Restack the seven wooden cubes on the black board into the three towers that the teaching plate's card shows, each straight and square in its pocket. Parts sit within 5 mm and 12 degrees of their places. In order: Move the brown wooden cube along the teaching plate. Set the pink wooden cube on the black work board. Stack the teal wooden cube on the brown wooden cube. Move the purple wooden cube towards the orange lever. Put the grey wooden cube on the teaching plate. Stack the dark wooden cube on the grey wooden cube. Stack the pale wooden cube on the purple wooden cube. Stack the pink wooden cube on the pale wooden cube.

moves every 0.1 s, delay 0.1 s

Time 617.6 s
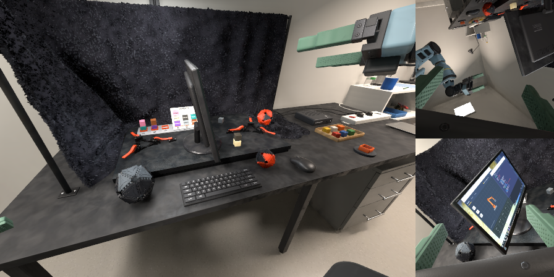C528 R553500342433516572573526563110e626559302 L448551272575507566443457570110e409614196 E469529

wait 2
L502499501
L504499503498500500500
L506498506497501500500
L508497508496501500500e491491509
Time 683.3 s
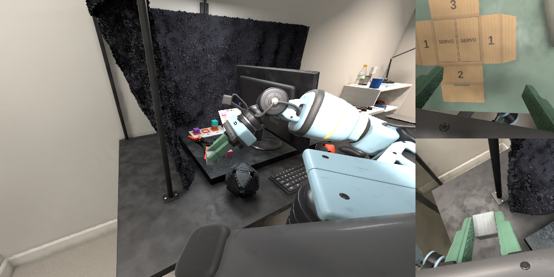C527 R503564350427568493491500600029e612545325 L436562195490598482482516597110e423523131 E431527

R492514529501519503500e499491501
R493514530501519504500
R493513531501519505500
R493512533502519504500
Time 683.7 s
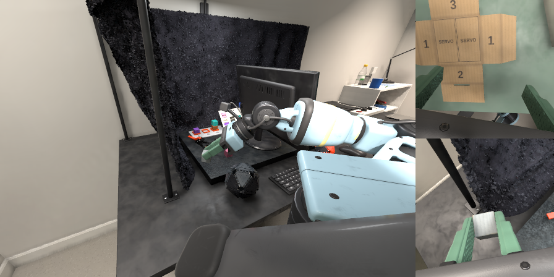C527 R499570363425564515519500598029e612542326 L436562195490598482482516597110e423523131 E431527

R494512533502519504500e493496511
R494511534502518505500
R493510536503518505500
R491508537503519504500
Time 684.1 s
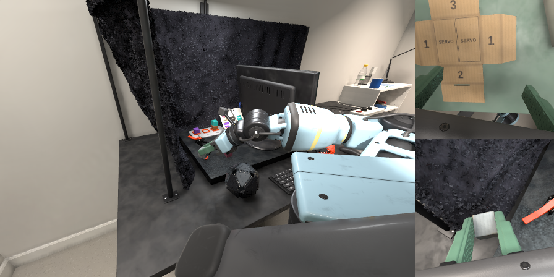C527 R496576378428559537546500589029e608540330 L436562195490598482482516597110e423523131 E431527

R490506538503519503500
R488504538502519502500
R486502539501519501500
R485500542500520500500
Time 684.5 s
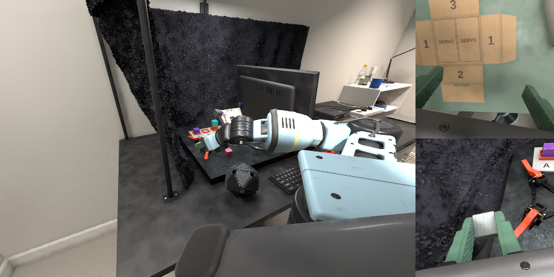C527 R492579394438554558568500573029e600546341 L436562195490598482482516597110e423523131 E431527

R486499545499519499500
R489497549497517498500
R494497552496515497500
R500498554496511497500
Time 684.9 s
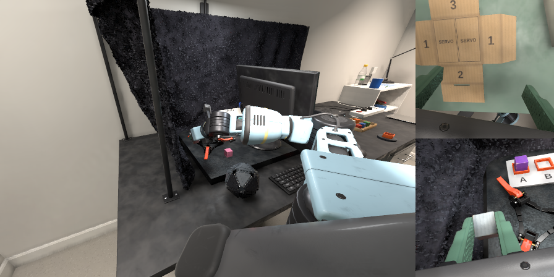C527 R486578414457556571585501552029e584547353 L436562195490598482482516597110e423523131 E431527

R505498554496507497500
R510498553496504498500
R513499552496503498500
R516501552496501498500
